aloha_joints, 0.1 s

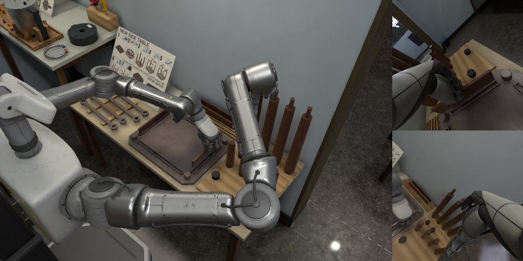R joints 75 81 -47 110 85 -77 36, 654 -347 451, 0 0 -100, 97 23 0, 104, tips 9 -10 133, 25 112 135, 7 113 135, -11 113 131. L joints 76 18 -76 79 88 -49 -24, 639 -160 110, 7 1 -100, 6 100 2, 2, tips 17 -41 135, 26 -59 136, 6 -60 135, -12 -60 131. Torso joints 514. Base. Camera -103 -698 1218, 52 42 -74, 63 -78 0
[1.332, 0.317, -1.324, 1.376, 1.538, -0.850, -0.421, 0.02, 0.017, -0.041, 0.135, 0.026, -0.059, 0.136, 0.006, -0.060, 0.135, -0.012, -0.060, 0.131, 1.308, 1.410, -0.819, 1.918, 1.479, -1.344, 0.626, 1.00, 0.009, -0.010, 0.133, 0.025, 0.112, 0.135, 0.007, 0.113, 0.135, -0.011, 0.113, 0.131, 0.514, 0.000, 0.000, 0.000]

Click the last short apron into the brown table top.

[1.339, 0.301, -1.380, 1.387, 1.444, -0.841, -0.337, 0.00, 0.019, -0.068, 0.123, 0.022, -0.044, 0.129, 0.006, -0.054, 0.132, -0.011, -0.056, 0.130, 1.308, 1.410, -0.819, 1.917, 1.479, -1.343, 0.625, 1.00, 0.009, -0.010, 0.133, 0.025, 0.112, 0.135, 0.007, 0.113, 0.135, -0.011, 0.113, 0.131, 0.514, 0.000, 0.000, 0.000]
